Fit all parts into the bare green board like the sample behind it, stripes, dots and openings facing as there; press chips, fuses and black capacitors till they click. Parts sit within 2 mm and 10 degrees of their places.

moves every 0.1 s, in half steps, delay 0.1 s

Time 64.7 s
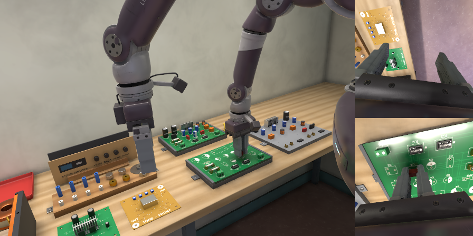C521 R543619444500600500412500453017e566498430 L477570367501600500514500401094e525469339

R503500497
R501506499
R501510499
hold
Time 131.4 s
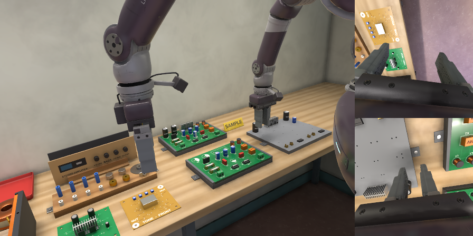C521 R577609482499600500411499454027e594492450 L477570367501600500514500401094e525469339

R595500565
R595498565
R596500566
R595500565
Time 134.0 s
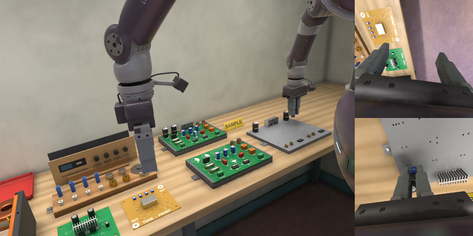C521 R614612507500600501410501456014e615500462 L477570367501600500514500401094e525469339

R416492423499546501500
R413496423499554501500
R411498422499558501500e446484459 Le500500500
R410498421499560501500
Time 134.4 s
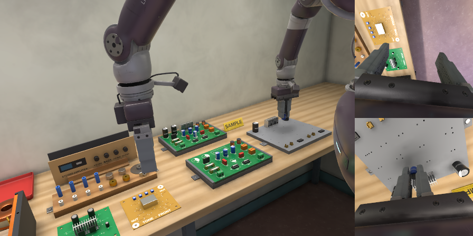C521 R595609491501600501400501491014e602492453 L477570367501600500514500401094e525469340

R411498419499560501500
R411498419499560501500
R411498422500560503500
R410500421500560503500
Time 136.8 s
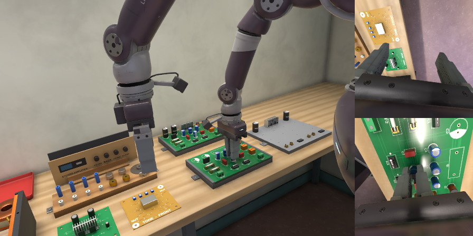C521 R534618440500600500453500588014e563499425 L477570366501600500514500401094e525469339

hold
hold
hold
R501500499500500500510
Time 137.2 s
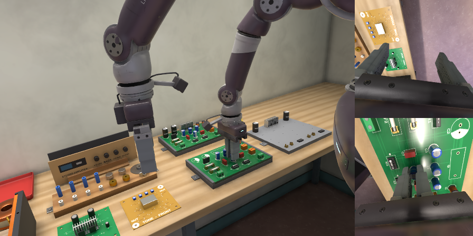C521 R534619440500600500453500588014e562500425 L477570366501600500514500401094e525469339

R501500499500500500507
hold
hold
R503488500
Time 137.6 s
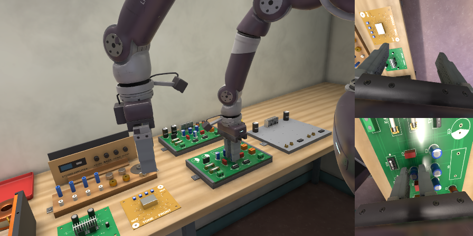C521 R534619440500600500453500588021e562500425 L477570366501600500514500401094e525469339

R503470500
R512454514500496500500
R528446534500490500500
R549452556500476500540
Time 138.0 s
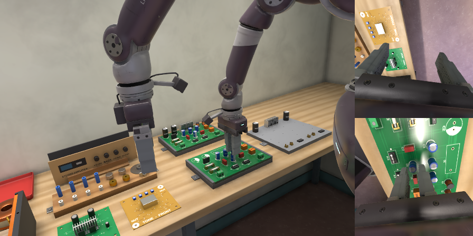C521 R537611443500600500450500587021e567493426 L477570366501600500514500401094e525469339

R564468575500458500540
R573482586500442500540
R576492591501432499517
R576498591501430499500
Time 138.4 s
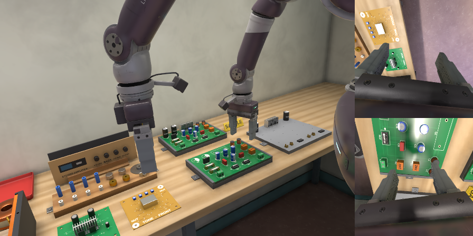C521 R551607460499600500422499562075e577489435 L477570366501600500514500401094e525469339

R578500590501428499500
R578500590501428499500
R578500590501428499500
R576500591501428499500
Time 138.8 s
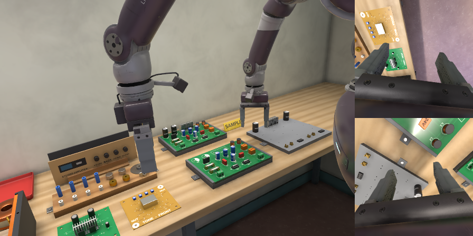C521 R567607478499600499401499516075e587491446 L477570366501600500514500401094e525469339

R575500590503428500500
R576500589503430500500
R578502590501436499500
R572504584501450499500
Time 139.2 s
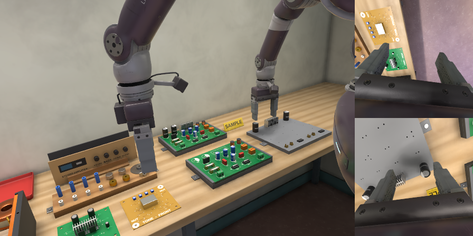C521 R582607497499600499405499468075e597495456 L477570367501600500514500401094e525469339

R563508574501468499500
R545522552503484500500
R522546526
R507556507
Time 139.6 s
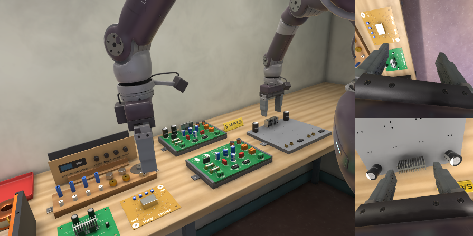C521 R592612508499600499411498454075e602503463 L477570367501600500514500401094e525469339

R501546499
R501530499
R501512499501500499500
hold
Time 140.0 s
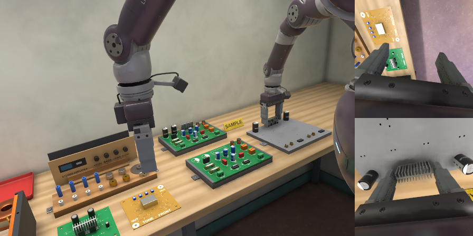C521 R592620509499600500411499454075e602509465 L477570367501600500514500401094e525469339

hold
hold
R500498497500500500460
R500498497500500500460
R500498497500500500460
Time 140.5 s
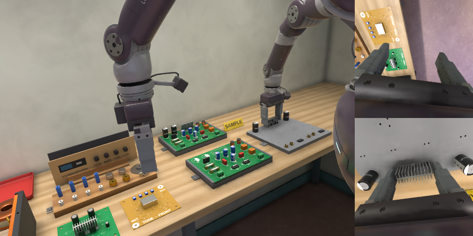C521 R592620509500600500411500454063e602509465 L477570367501600500514500401094e525469339

R501496499501500501490
R500486497501500501490
R500468497500500500490
R491448489
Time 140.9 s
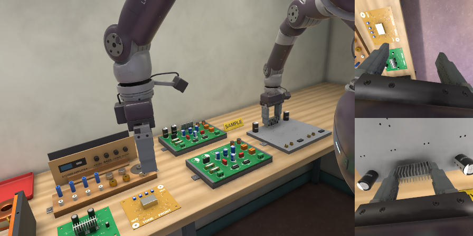C521 R591618509499600501411499454063e602507464 L477570367501600500514500401094e525469339

R476430478
R456432462
R437454448e467462459 Le497502500
R419476437
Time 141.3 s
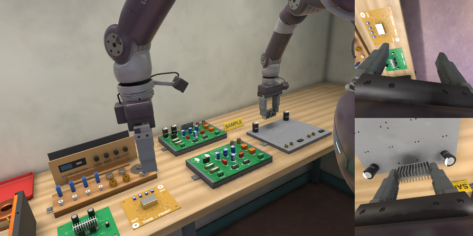C521 R585606504500600501411500454063e597496457 L477570367501600500514500401094e525469339

R413490432
R409496428
R407500426
R407500426
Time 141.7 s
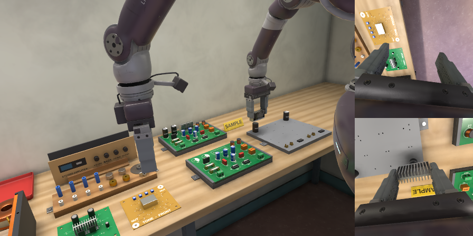C521 R567604490500600500411500454063e586493449 L477570367501600500514500401094e525469340

R407498426
R407498426
R409498428
R409500428
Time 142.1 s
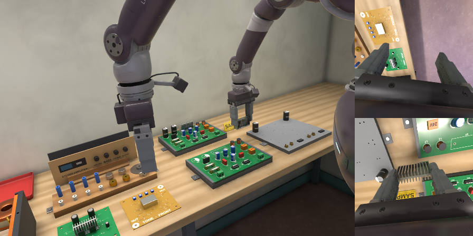C521 R547604475500600500411500454063e575493441 L477570367501600500514500401094e525469339

R409504431
R419520437
R437540451
R460550466
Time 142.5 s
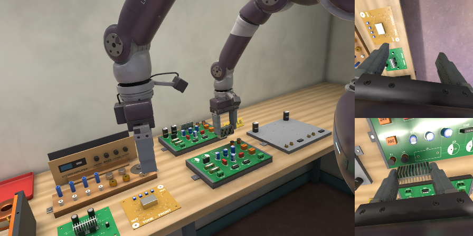C521 R530607462500600500411500453063e565498435 L477570366501600500514500401094e525469339

R481544482
R495530493
hold
R501502499
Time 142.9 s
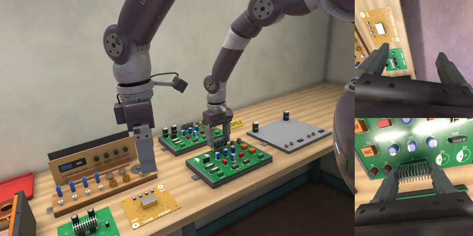C521 R526615459500600500411499454063e562503435 L477570367501600500514500401094e525469339

hold
hold
R501500499
R501502499
R501502499
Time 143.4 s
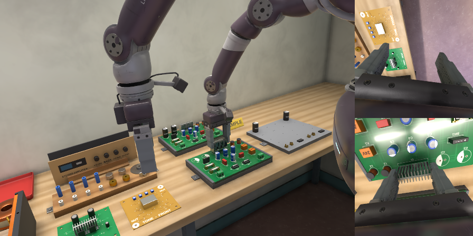C521 R525615459499600500411499454063e562504435 L477570366501600500514500401094e525469339

R501502499
R501504499
R501508499
R501506499
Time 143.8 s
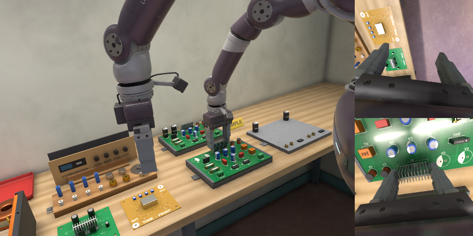C521 R525616459499600500411499454063e562504435 L477570366501600500514500401094e525469339

hold
hold
R501500499501500501510
R501500499500500500508
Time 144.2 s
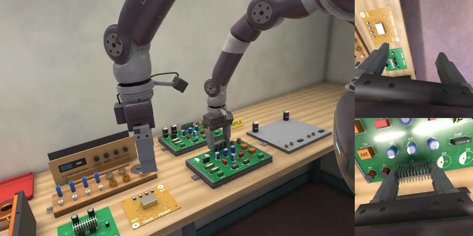C521 R525617459499600500411499454071e561505435 L477570366501600500514500401094e525469339

hold
hold
R501486499
R501468499
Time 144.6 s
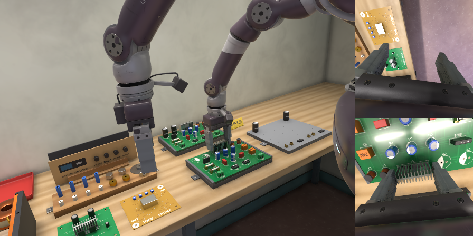C521 R525617459500600500411500454071e561505435 L477570366501600500514500401094e525469339

R509452505
R519442515
R538450529500500500465
R560474550
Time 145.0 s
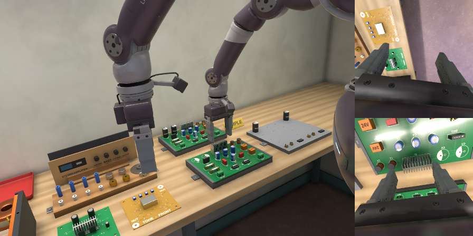C521 R529606462499600500411499453056e566496435 L477570366501600500514500401094e525469339

R578492563
R587498574
R591498575
R591498575
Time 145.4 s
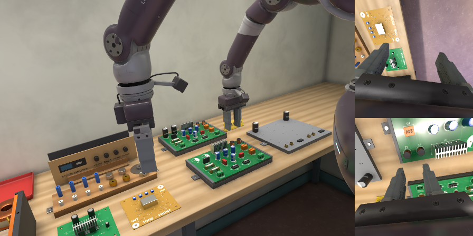C521 R546606477499600500411499453036e576494444 L477570367501600500514500401094e525469339

R591498575
R591500575
R584502568
R569508558
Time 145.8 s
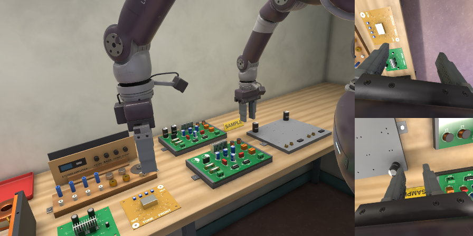C521 R564606492499600499411499454036e587496453 L477570367501600500514500401094e525469339

R547526537
R524550519
R507558504
R501548499503500500500
